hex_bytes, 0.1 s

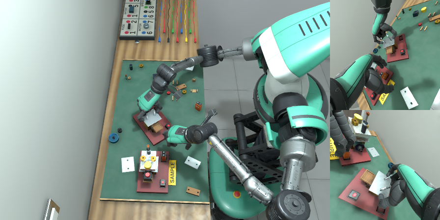R -69 1063 699, 3 100 -2, -82 1 -58, 40, tips 15 10 114, 15 84 114, 6 45 63, -10 43 56, -22 42 51. L 48 1032 554, 0 100 -1, 86 0 -52, 63, tips 15 -7 124, 24 -86 125, 7 -85 125, -10 -40 66, -22 -39 60. Base. Camera 1157, 0 82 57, 100 0 0

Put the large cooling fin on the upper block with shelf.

800800800800800800BE48007A681A7F385A81A800800800800800800800800800800800800800800800576800800800800800800800800800800800800800800800800800800
